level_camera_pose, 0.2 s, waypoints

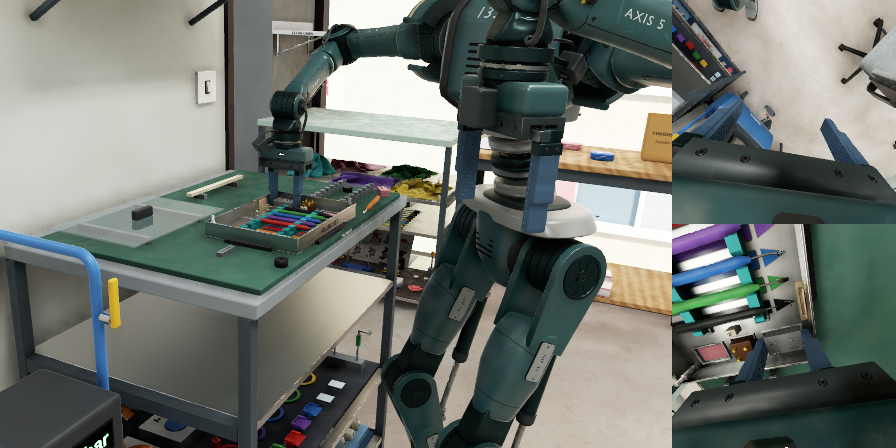R -98 377 1362, 0 100 -2, -92 0 40, 47. L 169 162 608, 0 100 0, 34 0 -94, 110. Base. Camera 1251, 1 30 95, 100 -4 0
R476594591500600498408500540047 L542540402500600500534500406110 B500500500

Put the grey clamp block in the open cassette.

R476594590499600498408500540037
